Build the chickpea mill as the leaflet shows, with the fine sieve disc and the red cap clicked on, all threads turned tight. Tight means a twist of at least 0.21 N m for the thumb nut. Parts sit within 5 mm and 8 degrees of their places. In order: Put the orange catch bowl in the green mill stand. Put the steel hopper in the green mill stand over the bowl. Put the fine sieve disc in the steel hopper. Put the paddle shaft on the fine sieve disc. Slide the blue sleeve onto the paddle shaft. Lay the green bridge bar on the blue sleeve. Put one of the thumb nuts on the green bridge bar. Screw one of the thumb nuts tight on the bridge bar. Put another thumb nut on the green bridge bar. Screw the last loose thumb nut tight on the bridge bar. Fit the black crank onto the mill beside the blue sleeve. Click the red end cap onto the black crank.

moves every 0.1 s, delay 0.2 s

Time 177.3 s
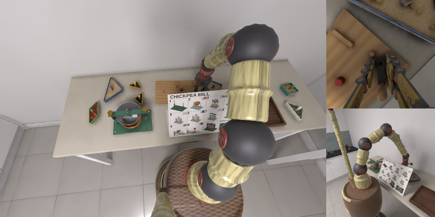C562 R560707393500600500571500429025e552558323

R470466494499494500500
R458473493499491500500
R453478492500490500500
R452481491500490501500
R452482491500491501500
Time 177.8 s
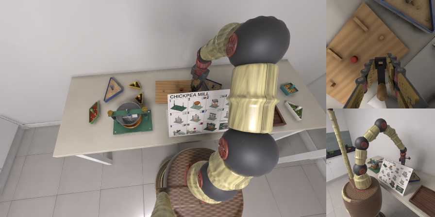C562 R548689392500600500576500435025e546549314

R452483491500490501500
R452484490500490501500
R453484488499490501500
R453483486499490501500
R454483484500490501500
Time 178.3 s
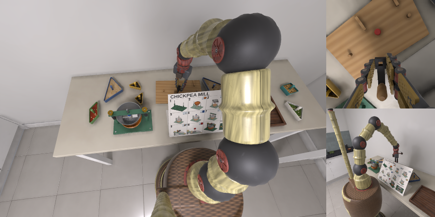C562 R525681388501600501586500449025e535544307

R455483482500489501500
R457483479500489501500
R458483477500490501500
R459484474499490501500
R460484472499490501500
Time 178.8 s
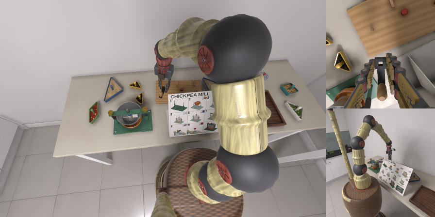C562 R497671378501600501595500468025e527540299

R461483470500490501500
R463483468500490501500
R464483466499490501500
R465485465499490501500
R466486465499490501500
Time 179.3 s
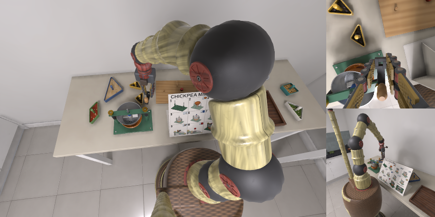C562 R476663364500600502599500486025e522536289

R467486466499490501500
R468488467499490501500
R469492468500491501500
R475496474500493501500
R484501483499495501500
